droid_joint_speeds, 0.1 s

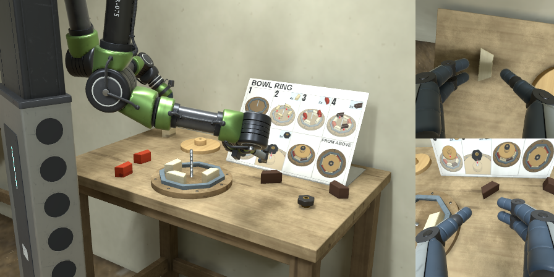R joints 37 -18 97 59 -106 4, 403 -219 132, 71 41 -57, 51 -86 0, 38, tips 0 -28 145, 12 27 146, -12 27 146. L joints 34 2 83 41 -78 65, 501 420 78, 31 19 -93, 40 -92 -5, 46, tips 0 32 146, 12 -31 147, -12 -31 147. Torso joints 807. Base. Camera -436 -1231 600, 54 79 -31, 83 -56 0

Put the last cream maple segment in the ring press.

[-0.01, -0.01, 0.01, 0.00, 0.01, 0.01, 0.70, 0.000, 0.000, 0.000, 0.000, 0.000, 0.000, 0.000, 0.000, 0.000, 0.01, 0.10, -0.34, 0.04, 0.17, -0.16, 0.63, 0.000, 0.000, 0.000, 0.000, 0.000, 0.000, 0.000, 0.000, 0.000, 0.000, 0.000, 0.000, 0.00]
